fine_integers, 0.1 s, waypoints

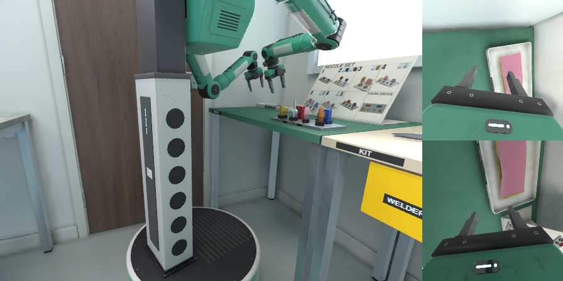R 639 81 935, 37 -8 -93, 89 -25 37, 70. L 693 291 939, 47 9 -88, 76 -55 35, 70. Base. Camera -440 -690 941, 59 77 -24, 79 -61 1
63852,8103,93526,22472,17184,3589,6986,69307,29094,93869,25463,14015,7006,7003,0,0,0

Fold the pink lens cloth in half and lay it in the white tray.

done
